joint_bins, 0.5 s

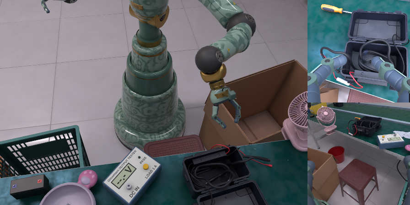R joints 28 30 2 117 107 -87 52, 351 -99 335, 5 97 -24, 100 -6 -3, 83, tips 0 -50 96, 0 49 97. L joints 14 68 5 95 26 -87 144, 376 546 256, 29 66 -69, 85 -51 -13, 24, tips 0 18 96, 0 -17 96. Torso joints 394. Camera 806 612 850, -49 -35 -80, -59 80 1

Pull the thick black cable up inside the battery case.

128 128 128 128 128 128 128 255 128 128 128 128 128 128 149 103 103 76 103 161 131 74 128 128 128 128 128 128 128
